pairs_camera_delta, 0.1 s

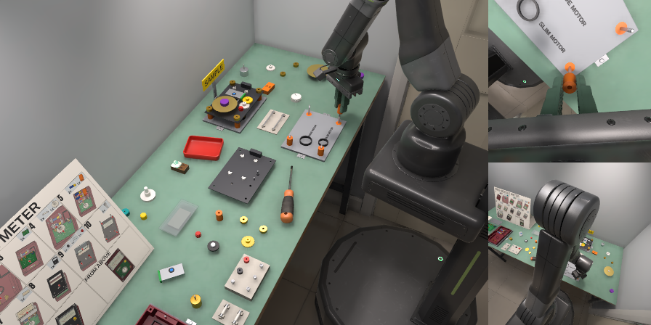R 292 -171 1326, 5 68 73, -46 -63 62, 17. Base. Camera 947, -5 -68 -73

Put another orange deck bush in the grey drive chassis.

position x=+0 y=+5 z=+6 grip=-6 | base forward=+0 left=+0 turn_left=+0.0
